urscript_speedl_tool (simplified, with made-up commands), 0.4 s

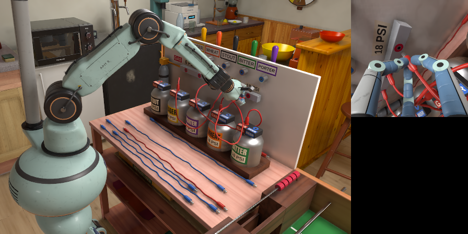R 313 561 1244, 55 59 59, -55 79 -29, 9, tips 0 -10 144, 13 4 145, -14 4 145. Base. Camera 844, 1 47 88, 100 -3 0

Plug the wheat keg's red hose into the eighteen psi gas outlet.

speedl(in_tool([0.002, -0.009, 0.017, 0.05, 0.01, 0.01]), a=5)
rq_move(255)
set_thumb([0.000, 0.000, 0.000])
set_index([0.000, 0.000, 0.000])
set_middle([0.002, -0.002, -0.001])
set_base([0.000, 0.000, 0.000])
